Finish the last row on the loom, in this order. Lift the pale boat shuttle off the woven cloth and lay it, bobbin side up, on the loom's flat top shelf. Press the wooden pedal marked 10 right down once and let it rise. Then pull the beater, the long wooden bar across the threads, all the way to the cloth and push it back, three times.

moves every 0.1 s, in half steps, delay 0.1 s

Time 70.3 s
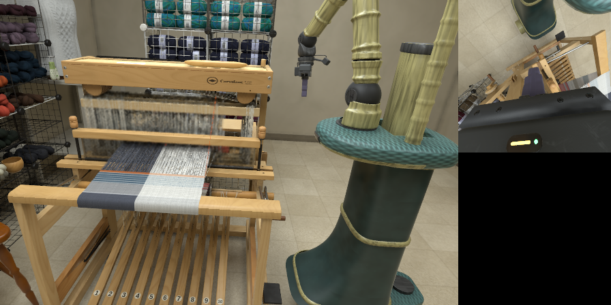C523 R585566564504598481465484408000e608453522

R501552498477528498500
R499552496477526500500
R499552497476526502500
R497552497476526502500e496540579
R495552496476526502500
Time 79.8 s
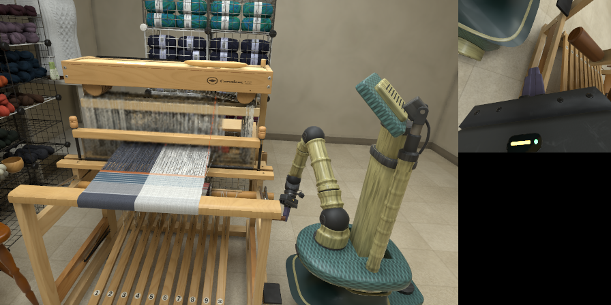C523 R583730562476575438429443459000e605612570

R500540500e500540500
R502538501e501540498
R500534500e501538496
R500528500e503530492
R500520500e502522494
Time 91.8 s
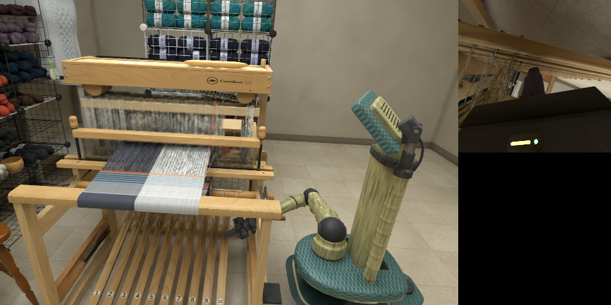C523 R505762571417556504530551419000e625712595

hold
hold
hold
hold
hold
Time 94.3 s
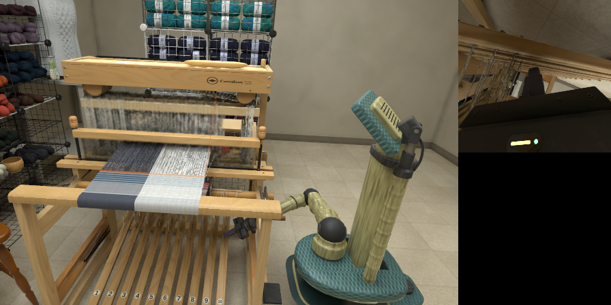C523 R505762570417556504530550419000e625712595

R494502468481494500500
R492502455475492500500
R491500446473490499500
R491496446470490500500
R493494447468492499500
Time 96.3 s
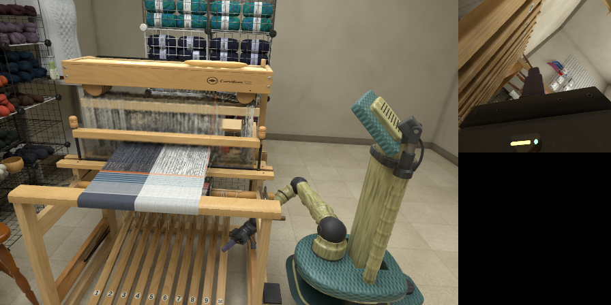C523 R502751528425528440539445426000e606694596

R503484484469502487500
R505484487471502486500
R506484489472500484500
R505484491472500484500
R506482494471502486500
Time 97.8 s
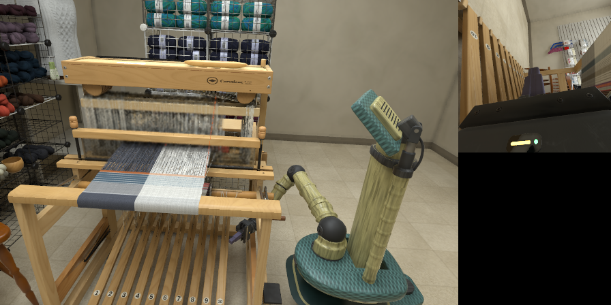C523 R512737530431506428498400493000e598675593

R562478560485494482500
R573482557490492486500
R582486550496488488500
R590494538500486487500e538458488
R595500525502484488500e537466490
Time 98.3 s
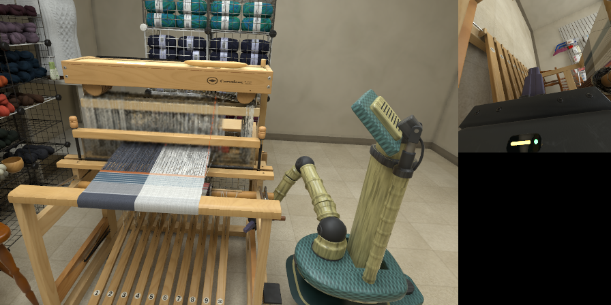C523 R532732545438509422483402502000e607660591

R601504514504482489500
R602508506505480491500
R603508502507480492500
R603508502507480492500e527476488
R604506507509478493500e529478489
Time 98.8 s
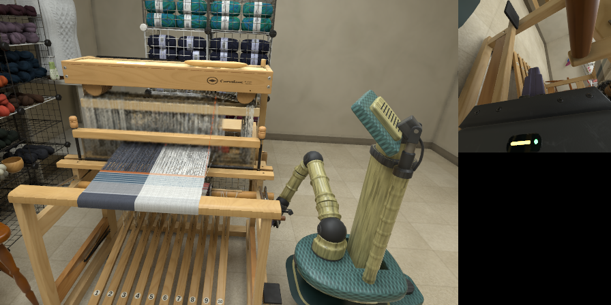C523 R560734547453519414473404494000e616651588

R602504510509478493500
R598500511509480493500
R588500510508480494500
R565498508506484496500
R540498506503490497500e512492496
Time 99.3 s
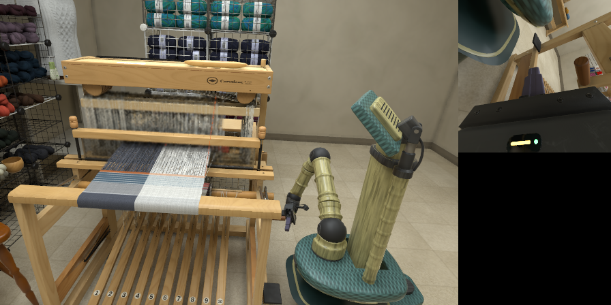C523 R586734550470528409468407482000e622644584

R520500503e509498499
hold
hold
hold
hold
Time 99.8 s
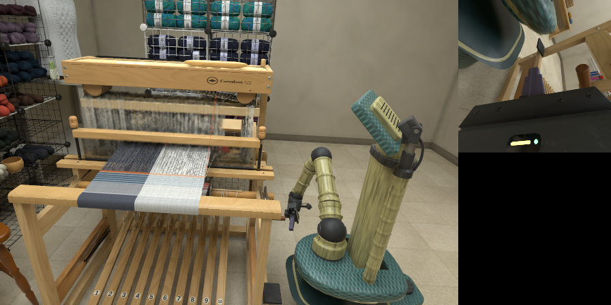C523 R590734550473529408467408480000e624643583

R500494500
R500486500e500486500
R500476500e500476500
R500468500e500468500
R500458500e501460498
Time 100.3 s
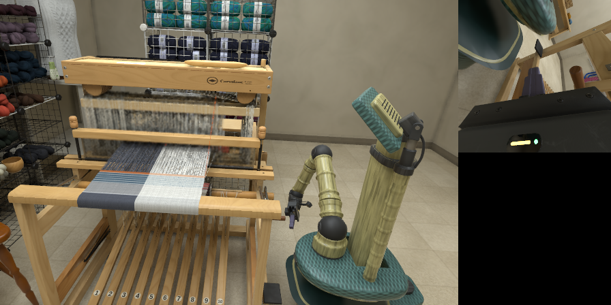C523 R590730550473529408468408480000e624640583

R500450500e499450496
R500452500e499454497
R500456500e501456498
R500462500e502462501
R500462500e500462500
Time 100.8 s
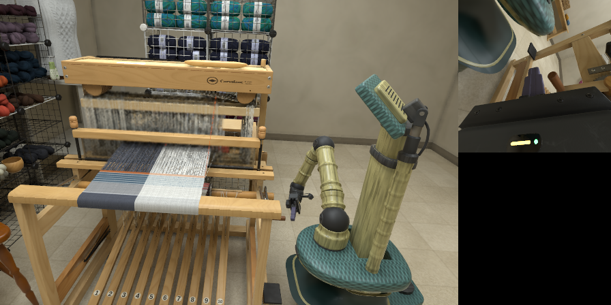C523 R590718550473529408468408480000e624628582

R500462500e500462500
R500460500e500460500
R500462500e499462502
R500460500e500460500
R500460500e500460500
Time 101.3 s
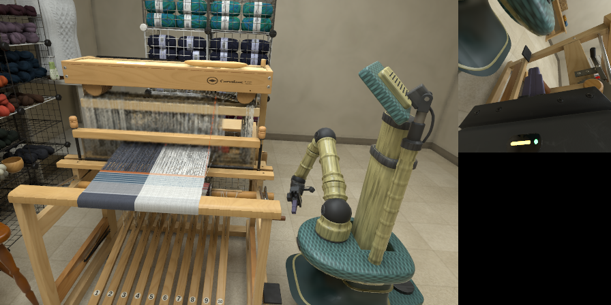C523 R590707550473529408468408480000e623617582

R500458500e500458500
R500458500e500458500
R500462500e500460500
R500464500e499464502
R500460500e500460500
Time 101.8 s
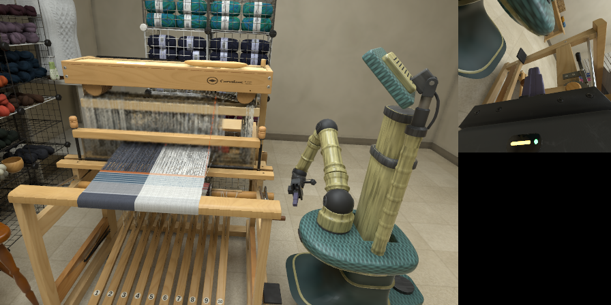C523 R590697550473529408468408480000e623606582

R500458500e500458500
R501458498e500458500
R500460500e502460501
R500460500e502460501
R500458500e500458500
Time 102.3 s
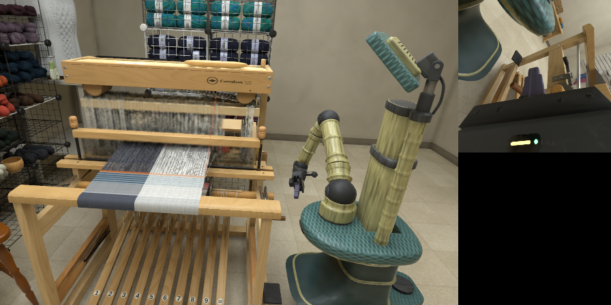C523 R590686550473529408468408480000e624595582

R500460500e499460502
R500468500e500468506
R500480500e500478506
R500490500e499488502
Re501496498
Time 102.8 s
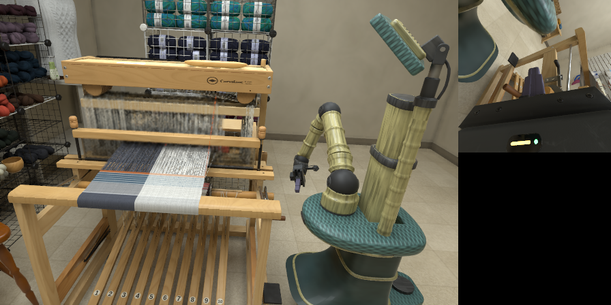C523 R590676550473529408468407480000e624586583

hold
hold
hold
hold
hold
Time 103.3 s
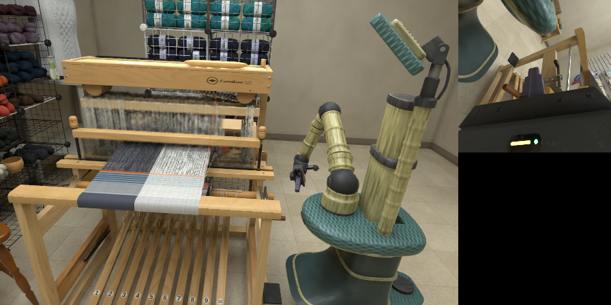C523 R590676550473529408468408480000e624585583

hold
hold
hold
R503492499501496503500
R506484496504492506500
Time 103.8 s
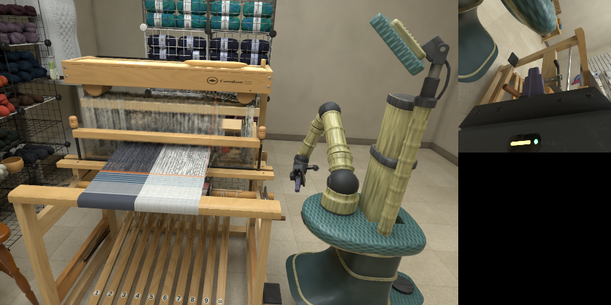C523 R590676550473529408468407480000e624585583

R507474492507486509500
R510466489511480512500
R513458488514474515500
R514454486514472515500
R514454486514470515500e495450460
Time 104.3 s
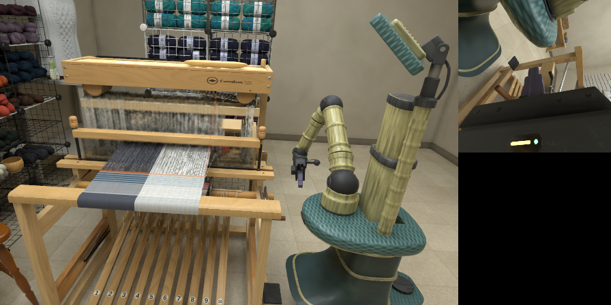C523 R592668548484535408481407468000e622576577

R514456484513470517500
R512458485513470517500
R510458484512470515500
R507460486512470515500
R507462486512470515500
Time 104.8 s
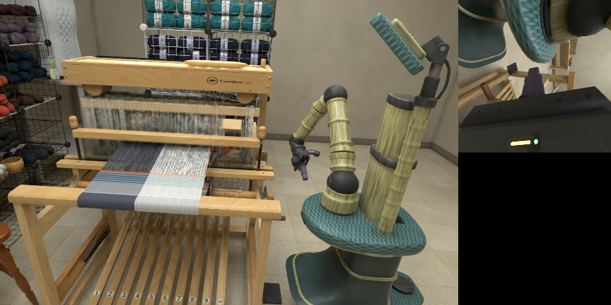C523 R596655544506548412508412453000e620562565

R503464484512470515500
R501466485512470515500
R499468485510470514500
R496468486510470514500e494470449
R494470487510470514500e495470447
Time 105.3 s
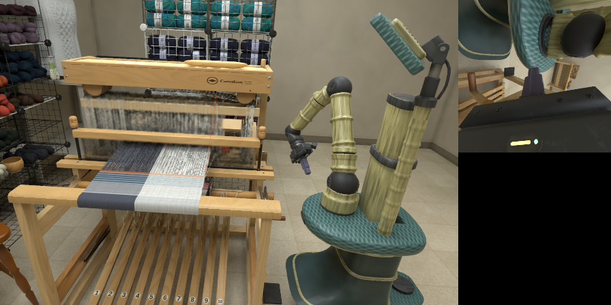C523 R596646540523559423535421450000e616551550

R492472487511470512500e490472444
R488472485511468512500e488474443
R488472487511468512500
R485474488511468512500
R483476488511468512500
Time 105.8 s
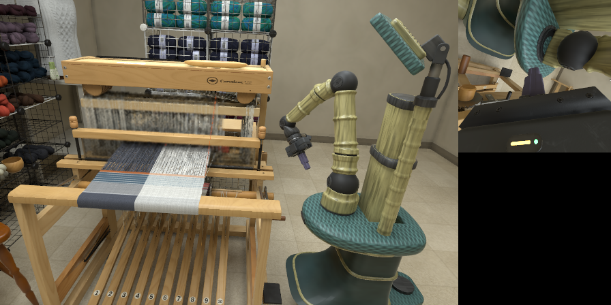C523 R593639536535569437556431455000e614544534

R482476490509468512500
R480478491509468512500
R475478491509468512500
R474478491509468512500
R473480493509468512500
